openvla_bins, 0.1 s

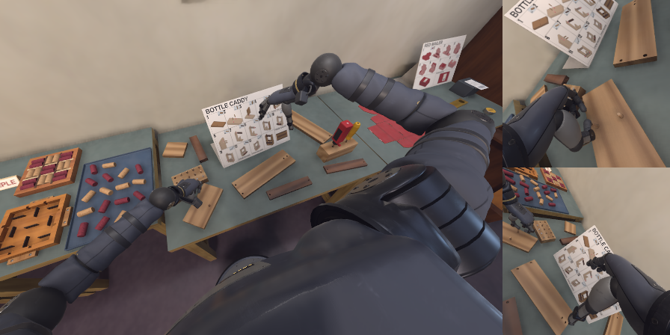R 88 -165 603, 0 56 83, -87 -41 28, 96, tips 15 -12 123, 21 106 124, 4 106 125, -13 107 122, -28 104 102. L -236 125 735, 1 56 83, -22 81 -55, 7, tips 17 -31 106, 18 -63 108, 6 -44 74, -10 -40 66, -21 -38 58. Base. Head -31 56. Camera 721, 0 -56 -83

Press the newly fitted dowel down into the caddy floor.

128 128 128 128 128 128 255 128 128 128 128 128 128 128 128 128 128 128 128 128 128 128 128 130 131 128 128 128 20 128 128 128 128 128 128 128 128 128 128 128 128 128 128 128 128 128 128 128 128
